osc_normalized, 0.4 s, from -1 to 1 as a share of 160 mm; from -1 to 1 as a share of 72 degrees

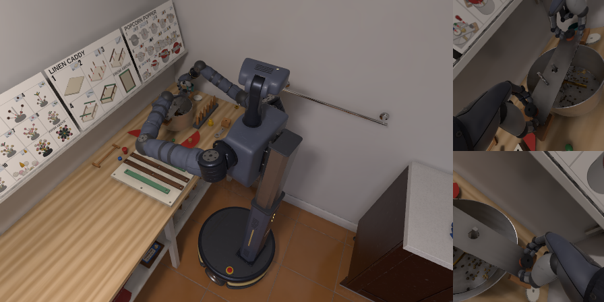R 701 -285 999, -1 -1 -100, 98 20 -1, 36, tips 15 21 125, 23 72 125, 6 72 125, -10 40 64, -22 40 57. L 634 -36 1000, 0 0 -100, -95 31 0, 37, tips 15 -21 124, 24 -72 125, 6 -73 125, -10 -41 63, -22 -40 58. Base. Camera -334 761 2090, 36 -56 -75, -79 -60 7

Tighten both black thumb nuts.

[-0.003, -0.004, 0.001, 0.002, 0.003, 0.530, 0.49, -0.001, 0.038, 0.000, 0.007, -0.034, 0.000, 0.000, -0.030, 0.000, 0.002, -0.003, 0.013, 0.003, -0.004, 0.006, 0.004, -0.001, 0.000, -0.001, 0.000, 0.532, 0.42, 0.002, -0.027, 0.000, 0.001, 0.026, 0.001, 0.003, 0.034, 0.000, 0.000, 0.000, 0.008, -0.005, 0.006, 0.013, 0.000, 0.000, 0.000]
